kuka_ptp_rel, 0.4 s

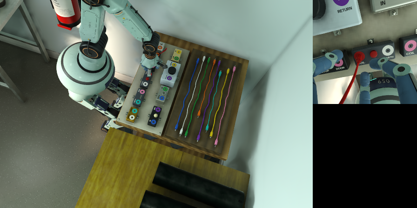R joints -5 -9 140 -1 38 139, 258 25 877, 1 1 -100, -69 -73 -1, 41, tips 0 -51 146, 15 9 146, -15 9 146. Torso joints 158. Base. Camera 456 -778 2196, -7 43 -90, 95 31 8

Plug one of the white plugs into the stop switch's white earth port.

PTP_REL {A1 7.95, A2 -1.49, A3 -11.52, A4 1.84, A5 13.14, A6 -32.10}
GRIP(41.2)
